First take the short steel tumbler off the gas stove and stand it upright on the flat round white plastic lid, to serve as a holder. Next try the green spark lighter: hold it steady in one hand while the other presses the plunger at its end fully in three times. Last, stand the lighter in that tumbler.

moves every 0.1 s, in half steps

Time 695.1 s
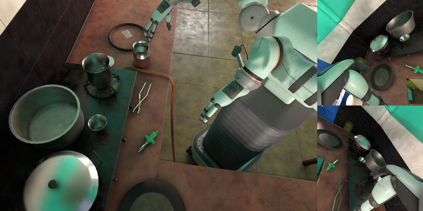C559 R505635411500600500421500439081t513490603i518589604m503590605e571580481 L544630327500600500579500562081t513510603i518411604m503410605e617591289

R503496500 L504498499
R503502500 L503502500
R503514497e494518499 L502514499e503498503
R502528499e493536498 L502528499e503504503
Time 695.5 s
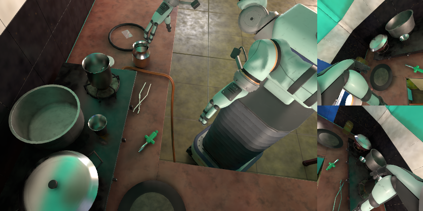C559 R505638411500600500421500439081t513490603i518589604m503590605e571581481 L544633327500600500579500562081t513510603i518411604m503410605e617590289

R502538499e493550501 L500540497e500518500
R500546497502500499500e488560505 L500548497502500499500e497522500
R502548499e485570510 L502548499e496526498
R503542500e487572513 L503540500e495528497
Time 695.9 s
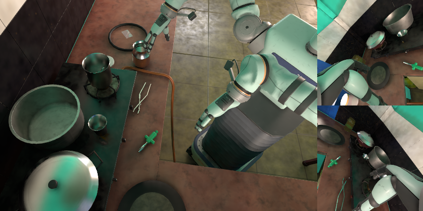C559 R504649411501600501421501438081t513490603i518589604m503590605e568594482 L544644327501600501579499561081t513510603i518411604m503410605e617595289

R504534502e486576514 L504534499e495528497
R504538499e480578511 L506534501e495528497
R499546493503500497500e474568500 L506536501e493530498
R492552491505500496500e474554490 L503534500e493530498
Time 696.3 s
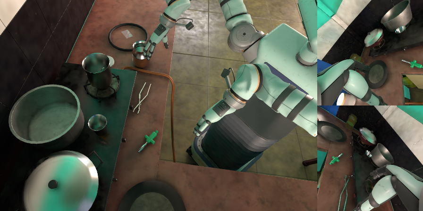C559 R504660410502600502421503439081t513490603i518589604m503590605e565610484 L544653327501600501579499561081t513510603i518411604m503410605e616601288

R490558490503500495500e476546486 L502536499e493530498
R491560489503500495500e476544483 L504534499e493528498
R492558491505500496500e478544482 L506530501e496526498
R494558492505500496500e478546482 L504530502e496526501
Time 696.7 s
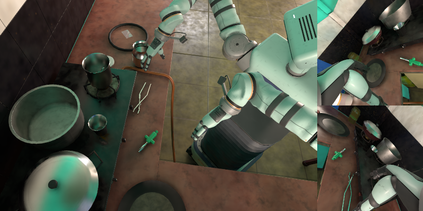C559 R501674408506600505421508439081t513490603i518589604m503590605e560620481 L544661327501600501579499561081t513510603i518411604m503410605e615607287

R494548492503500495500e482544484 L505522503e497524503
R496528495e488532489 L507508502498500501500e504512505
L506498501e505498506
L507492502
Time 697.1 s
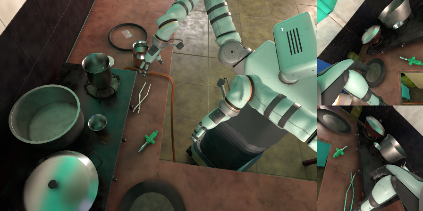C559 R500679407508600506422510439081t513490603i518589604m503590605e559627479 L544663327500600500579500561081t513510603i518411604m503410605e616610288

hold
hold
hold
R500500497
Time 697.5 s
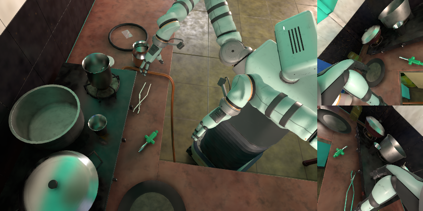C559 R500679407508600506422510439081t513490603i518589604m503590605e559626479 L545663327500600500579500561081t513510603i518411604m503410605e616609288

R502496490495502497500 L502500499
R508494475485506491500
R511490457472512484500
R512484439460516476500e474512493
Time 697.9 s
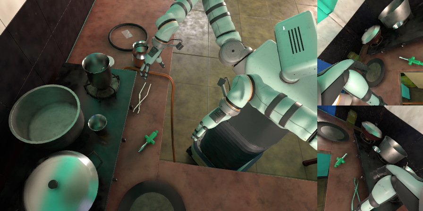C559 R501678399517598489418508443081t513490603i518589604m503590605e556628479 L545663327500600500579500561081t513510603i518411604m503410605e616609288

R512474420447522466500e467514491
R511460406436528454500e460520489
R507442398428534443500e455524486
R500426399422540430500e450530484
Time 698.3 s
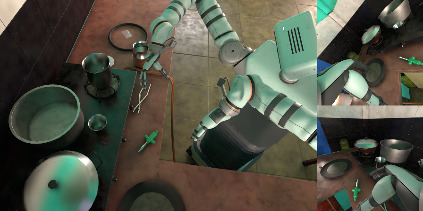C559 R503667377541568439411516457081t513490603i518589604m503590605e549632476 L544663327500600500579500561081t513510603i518411604m503410605e616609288

R487408402419544417500e448530481
R471400410416546403500
R449400425414546389500
R426408441416546378500
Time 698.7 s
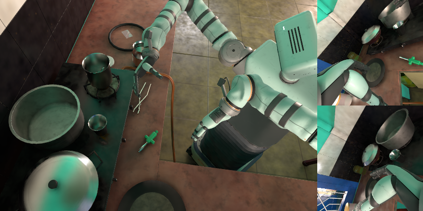C559 R494643358533483407427558463081t513490603i518589604m503590605e537638471 L545663327500600500579500561081t513510603i518411604m503410605e616609288

R408428457421546368500
R396456471424546363500
R392490482430544361500
R397524491434542360500
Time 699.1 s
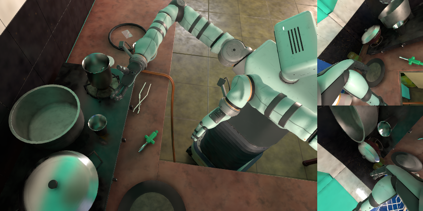C559 R468636353456439434488577437081t513490603i518589604m503590605e526645462 L544663327500600500579500561081t513510603i518411604m503410605e616609288

R409556497440542363500
R429580496449542368500e465534454
R455594493457540375500e468534454
R483602488463536383500
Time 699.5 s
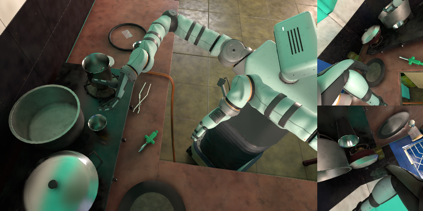C559 R452657353404495472524537410081t513490603i518589604m503590605e519652453 L544664327500600500579500561081t513510603i518411604m503410605e616609288

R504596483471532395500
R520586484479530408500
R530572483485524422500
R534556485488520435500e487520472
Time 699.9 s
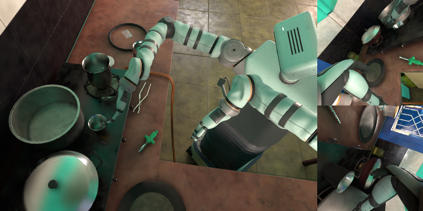C559 R456677350416553487519506402081t513490603i518589604m503590605e515656446 L545663327500600500579500561081t513510603i518411604m503410605e616609288

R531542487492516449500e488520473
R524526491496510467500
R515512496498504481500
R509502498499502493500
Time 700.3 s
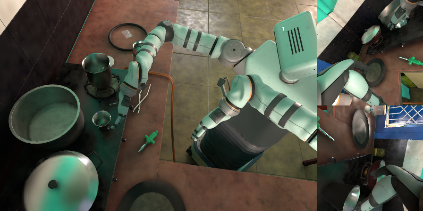C559 R461684349430571490513499401081t513490603i518589604m503590605e514658443 L544664327500600500579500561081t513510603i518411604m503410605e616609289

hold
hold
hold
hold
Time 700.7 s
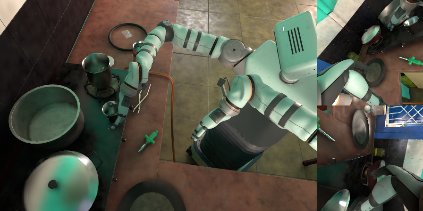C559 R461684349430571491513500401081t513490603i518589604m503590605e514658443 L544664327500600500579500561081t513510603i518411604m503410605e616609289

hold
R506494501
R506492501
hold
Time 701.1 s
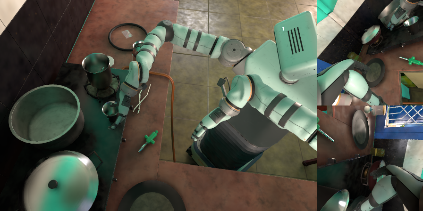C559 R461683349430571491513500401081t513490603i518589604m503590605e514658443 L545664327500600500579500561081t513510603i518411604m503410605e616609289

hold
R509496505500502500500
R517498514500504500500
R527498530500508500500
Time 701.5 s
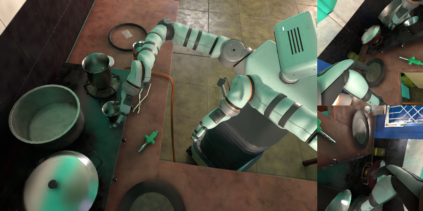C559 R463683351430571492510500401081t513490603i518589604m503590605e515657445 L544664327500600500579500561081t513510603i518411604m503410605e616609289

R537498542500514500500
R542498548500516500500
R540496545502514499500
R529496533502510499500
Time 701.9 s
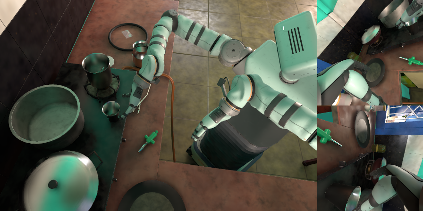C559 R471683361429571500500500400081t513490603i518589604m503590605e519653454 L545663327500600500579500561081t513510603i518411604m503410605e616609288

R518498519500506500500
R509498508
hold
hold
R500502500
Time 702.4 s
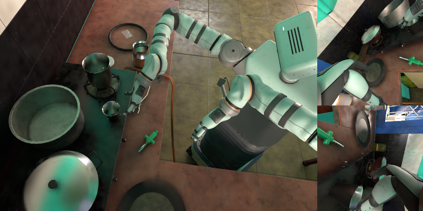C559 R473683363429571501498500400081t513490603i518589604m503590605e521652457 L544664327500600500579500561081t513510603i518411604m503410605e616609288

R493508501
R482518500500502500500
R472526500
R467530501
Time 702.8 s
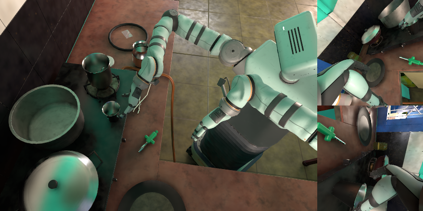C559 R468688363430571502497500400081t513490603i518589604m503590605e520654456 L545664327500600500579500561081t513510603i518411604m503410605e616609288

R467532501501500502500
R469532500
R472528500
R480520501
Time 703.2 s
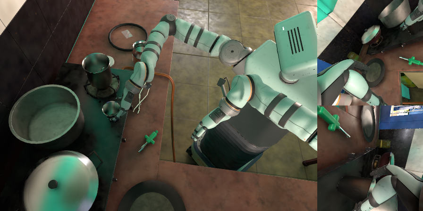C559 R460696363429571502497500400081t513490603i518589604m503590605e518658453 L544664327500600500579500561081t513510603i518411604m503410605e616609288

R488510502
R497502500
hold
R503496500
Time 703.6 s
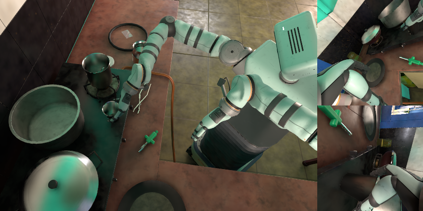C559 R459698363429571502497500400081t513490603i518589604m503590605e518659453 L545663327500600500579500561081t513510603i518411604m503410605e616609288

hold
Rt500502501i500498501m500497500 Lt500498501i500502501m500503500
Rt500508501i500492501m500492500 Lt500492501i500508501m500508500
Rt500511501i500489501m500488500 Lt500489501i500511501m500512500
Rt500513500i500488500m500488500 Lt500487500i500512500m500512500
Rt500511500i500489500m500488500 Lt500496500i500501500m500501500
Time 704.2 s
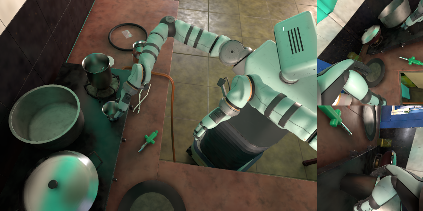C559 R458698363429571502497500400064t513501605i518577606m503578605e518659453 L544664327500600500579500561064t513499605i518423606m504422605e616609288

Rt500501500i500500499m500499500 Lt500494500i500503500m500502500
Rt500506500i500497500m500498500 Lm500503500
Rt500515499i500493500m500496499 Li500504500m500505500
Rt501521498i500487500m500493499 Lt500499500i500499500m500501500
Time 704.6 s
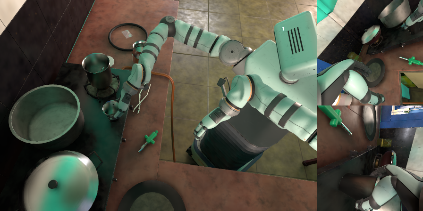C559 R458698363429571502497500400056t513506604i518574605m503575605e518659453 L544664327500600500579500561056t513494605i518426606m504425605e616609288

Rt501518499m500492499 Lt500492500i500504500m500502500
Rt501520498i499485499m500490499 Lt500499500i500501500m500502500
Ri499486499 Lt500497500i500502500
R503494500 Lt500503500i500501500
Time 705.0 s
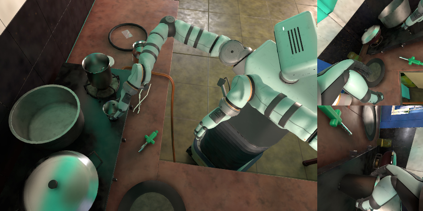C559 R458698363429571502497500400054t513507604i518573605m503574605e518659453 L545664327500600500579500561051t513490605i518427606m504427605e616609288

R503486500 Lm500501500
R503474500
R505456503500502500500
R509438508500504500500
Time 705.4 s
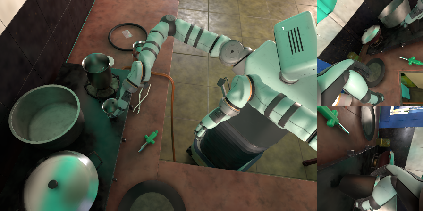C559 R459693364429571503496500400054t513507604i518573605m503574605e518657453 L544664327500600500579500561052t513493605i518428606m504428605e616609288

R518422522500508500500
R526412535500514500500
R534412547500518500500
R536416553500520500500
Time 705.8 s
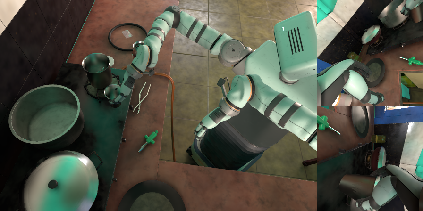C559 R462677370430571508489500401054t513507604i518573605m503574605e523649458 L544664327500600500579500561052t513493605i518428606m504428605e616609288

R537418555500520500500
R537418558500522500500
R537416558500522500500
R537418558502522499500
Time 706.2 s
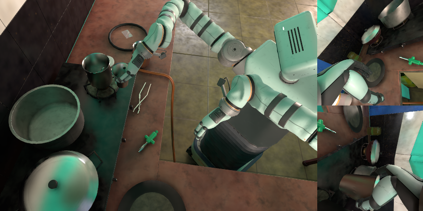C559 R471658384432571520471500404054t513507604i518573605m503574605e530641465 L544664327500600500579500561052t513493605i518428606m504428605e616609288

R531422563502524499500
R524428571500526500500
R513444582500530500500t499520498m501491499
R499462591500532500500
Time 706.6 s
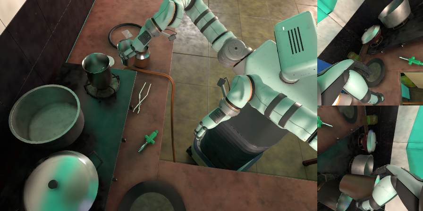C559 R476643400437571533453500412054t513507604i518572605m503574605e538637471 L545664327500600500579500561052t513493605i518428606m504428605e616609288

R484486594500532500500
R470510592503532500500e535494523 L503498500
R460530584503530500500e525498518 L497504503500502500500
R453544575500526500500 L488512505500506500500
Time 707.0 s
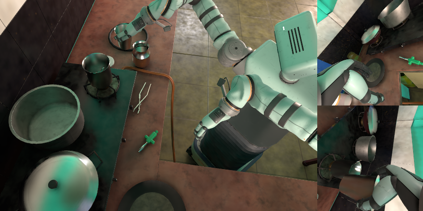C559 R470645421447571547434500425054t512507604i518572605m503574605e547634477 L544664327501600500579500561052t513493605i518428606m504428605e615610288

R449552567500522500500 L478524508501510502500
R447558562501520502500 L468538511501514502500
R446562557501518502500 L454552517500518500500
R446564554500516500500 L444562520500522500500
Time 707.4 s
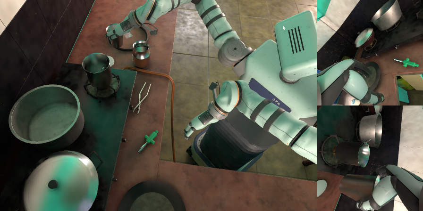C559 R458659436455571555423500436054t512507604i518572605m503574605e548634478 L536673330501600500585499552052t513493605i518428606m504428605e608617289

R446564554500516500500t502520498 L441568523501524502500
R448564553501516502500 L441568523500526503500
R447564552501516502500 L440568521500526503500
R448562553501516502500 L438570522501526502500
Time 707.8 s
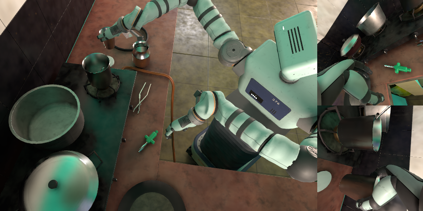C559 R446673448463571560416501447054t513506604i518572605m503574605e544636475 L522689335501600500594499535052t513493605i518428606m504428605e596632290

R450566549500516500500 L438570522501526502500
R453570546500516500500 L439570524500526503500
R462574539501512502500 L440568521500524503500
R473576527501508502500 L442564521503524503500
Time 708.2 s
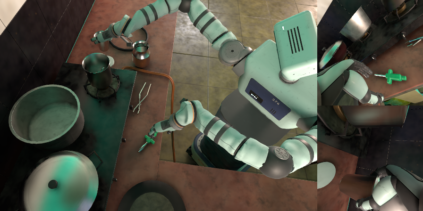C559 R436690459470571564410501457054t513506604i518572605m503574605e536641472 L508705340501600500599499517052t513493605i518428606m504428605e588649297

R486572514 L453554518501520504500
R498562504 L462544513500516503500
R504542499 L474528509500512503500
R504524499 L487516506501508502500
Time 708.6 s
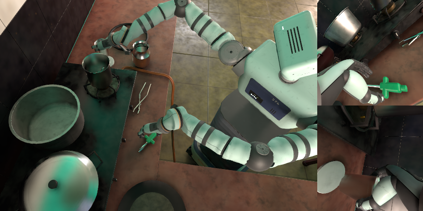C559 R433704461471570565409501458054t513506604i518572605m503574605e532646470 L498715344500600500600500504052t513493605i518428606m504428605e584660304

R503508497 L497506503
R503500497
hold
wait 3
L504494499
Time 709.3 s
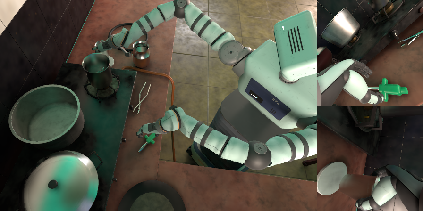C559 R433705461471570565409501458054t513506604i518572605m503574605e532646469 L497717344500600501600500502052t513493605i518428606m504428605e584662305

L507492499
hold
L504494499
hold
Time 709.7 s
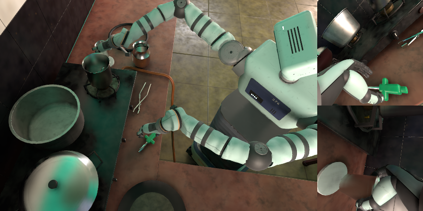C559 R433705461471570565409501458054t513506604i518572605m503574605e532646469 L498716344500600501600500502052t513493605i518428606m504428605e584661305

L503496500
R503498500 L503498500
R504504499 L503504500
R504510499498502501500 L503512500
R504516499 L504522499498500501500
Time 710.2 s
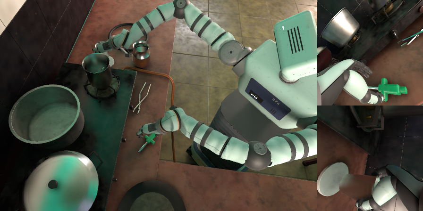C559 R434707461471571564409500458054t513506604i518572605m503574605e531647469 L497718344500600501600500502052t513493605i518428606m504428605e584662305

R504518499 L503528497
R503520497 L502528499
R503520497 L503528500
R504516499 L504528499
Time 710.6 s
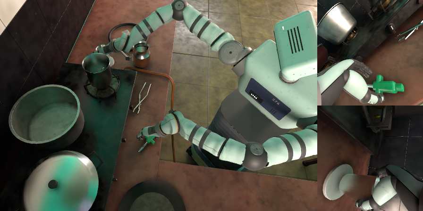C559 R434713461471571564409500459054t513506604i518572605m503574605e530649468 L497725344500600500600500502052t513493605i518428606m504428605e584667306

R504510499 L504526499
L503520500
R504498499 L503512500
hold
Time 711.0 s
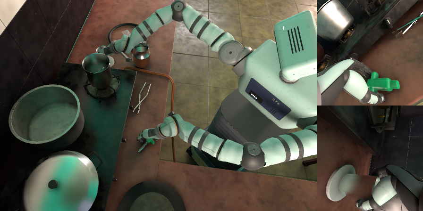C559 R434714460471571564409500459054t513507604i518572605m503574605e530650468 L497730344500600500600500502052t513493605i518428606m504428605e584670307

hold
hold
hold
Rt500513500i500491500m500494500 Lt500497500i500503500m500504500
Rt500503500i500498500m500499500 Lt500496500i500504500m500505500
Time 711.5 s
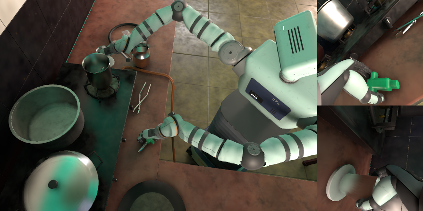C559 R434714461471571564409500459054t513506605i518572605m503574605e530650468 L497730344500600500600500502051t513493605i518429606m504429605e584670307

Rt500499500i500501500m500501500 Li500504500
Rt500499500i500502500m500501500 Lt500496500i500504500m500505500
Rt501499500i500502500m500502500 Lt500496500i500505500m500505500
Rt501498500i500502500m500502500 Lt500496500i500505500m500505500
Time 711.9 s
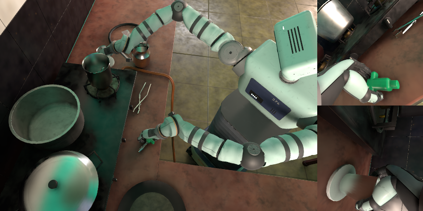C559 R434715460471571564409500459059t512504604i518575605m503576605e530650468 L497730344500600500600500502042t513489605i518433606m504435605e584670307

Rt501493500i500506500m500507500 Lt500496500i500505500m500505500
Rt500492500i500508500m501508500 Lt500495500i500506500m500505500
Rm501505500 Li500506500m500505500
Lt500495500i500507500m500505500
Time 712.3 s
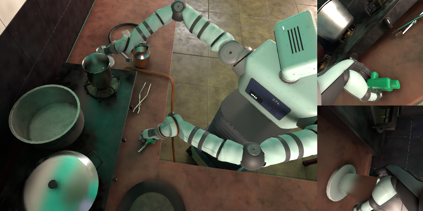C559 R434715460471571564409500459074t513496604i518583605m504583606e530650468 L497730344500600500600500502034t513486605i518438606m504441605e584670307

Lt500500499i500507500m500499500
Li500508499
Lt500497499i500504499m500502499
Lt500488499i500506498m500505499
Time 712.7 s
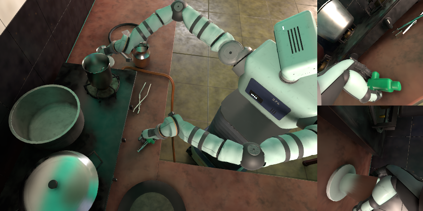C559 R434715460471571564409500459075t513495604i518583605m504583606e530650468 L497730344500600500600500502031t513486604i518443606m504441605e584670307

Lt501481497i500509497m500507498
Lt502479495i500512496m500508498
R503494497 L504496499
R506488492 L503486500i499512497e497490505
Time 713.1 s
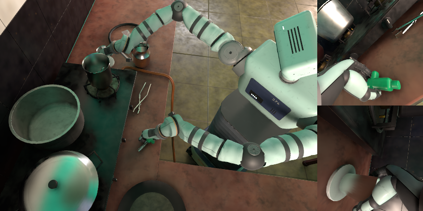C559 R434714460471571564409500459075t513495604i518583605m504583606e530650468 L497730344500600500600500502027t513482604i518444605m504442605e584670307

R510478484 L504472499t501481495m500508497
R517462470 L507450496503498500500
R525446458498500501500 L512432493507494499500
R539436450497498500500 L520426484517488496500
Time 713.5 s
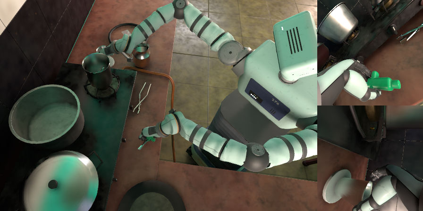C559 R437707454471571564409500459075t513495604i518583605m504583606e532647469 L498721343500600502600500504026t513482604i517445605m504442605e584663304

R549428449497496500500 L525428477526484497500
R560426453494496499500 L528438474530484496500
R569428459492496499500 L528450472532482495500
R576428464490494498500e542472523 L530460473531482493500
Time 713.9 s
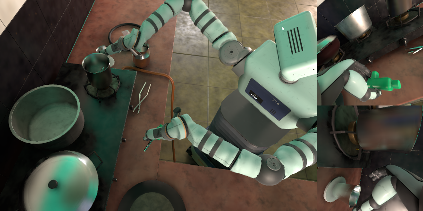C559 R449692443468574560410498456075t513495604i518583605m504583606e539639473 L503708338502597524598494516026t513482604i517445605m504442605e589658292

R579428467492494496500 L530464473531482493500
R576428466490494498500 L530464473532480495500
R576430466489494496500 L530464473532480495500e530492457
R577430465489494496500 L530466473530482496500
